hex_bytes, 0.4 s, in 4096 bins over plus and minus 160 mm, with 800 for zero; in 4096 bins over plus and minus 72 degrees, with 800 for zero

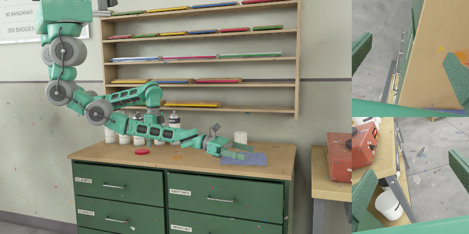R 256 357 1222, 88 16 -45, -46 0 -89, 104. L -114 388 1572, 0 100 -1, 41 0 91, 104. Base. Camera 504, -1 17 99, 100 3 0

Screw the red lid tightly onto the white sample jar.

8008008008008008000008008008008008008000007EF6AE99E
